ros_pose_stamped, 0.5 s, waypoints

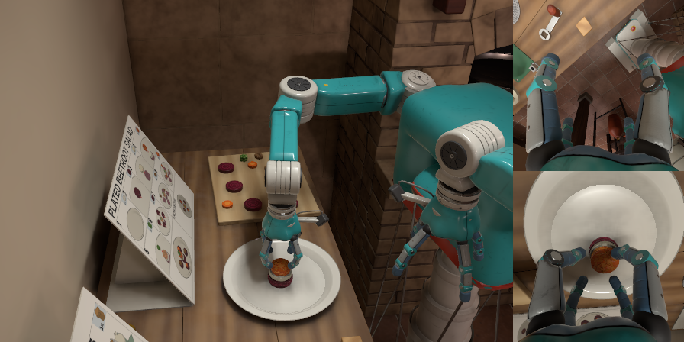R 476 -18 67, 0 0 -100, 87 50 0, 52, tips 0 -33 123, 33 0 123, 0 33 123, -33 0 123. L 299 274 277, 0 0 -100, 0 -100 0, 126, tips 0 73 123, 73 0 123, 0 -73 123, -73 0 123. Base. Camera 729 781 835, -20 -82 -54, -97 24 0
right_pose: {position: {x: 0.4760, y: -0.0180, z: 0.0674}, orientation: {x: -0.502, y: -0.865, z: -0.001, w: 0.002}}
right_gripper: {position: 0.0522}
right_thumb: {thumb_x: 0.0000, thumb_y: -0.0326, thumb_z: 0.1234}
right_index: {index_x: 0.0327, index_y: 0.0000, index_z: 0.1233}
right_middle: {middle_x: 0.0000, middle_y: 0.0330, middle_z: 0.1235}
right_ring: {ring_x: -0.0330, ring_y: 0.0000, ring_z: 0.1233}
left_pose: {position: {x: 0.2986, y: 0.2745, z: 0.2773}, orientation: {x: 1.000, y: 0.000, z: -0.001, w: 0.000}}
left_gripper: {position: 0.1261}
left_thumb: {thumb_x: 0.0000, thumb_y: 0.0727, thumb_z: 0.1231}
left_index: {index_x: 0.0728, index_y: 0.0000, index_z: 0.1231}
left_middle: {middle_x: 0.0000, middle_y: -0.0728, middle_z: 0.1231}
left_ring: {ring_x: -0.0728, ring_y: 0.0000, ring_z: 0.1231}
base: {forward: 0.0000, left: 0.0000, turn_left: 0.000}

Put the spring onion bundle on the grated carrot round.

right_pose: {position: {x: 0.4654, y: -0.2100, z: 0.0790}, orientation: {x: -0.427, y: -0.904, z: -0.001, w: 0.003}}
right_gripper: {position: 0.0530}
right_thumb: {thumb_x: 0.0000, thumb_y: -0.0329, thumb_z: 0.1234}
right_index: {index_x: 0.0322, index_y: 0.0000, index_z: 0.1233}
right_middle: {middle_x: 0.0000, middle_y: 0.0325, middle_z: 0.1235}
right_ring: {ring_x: -0.0325, ring_y: 0.0000, ring_z: 0.1233}
left_pose: {position: {x: 0.2985, y: 0.2742, z: 0.2774}, orientation: {x: 1.000, y: 0.000, z: -0.001, w: 0.000}}
base: {forward: -0.0002, left: 0.0000, turn_left: 0.000}
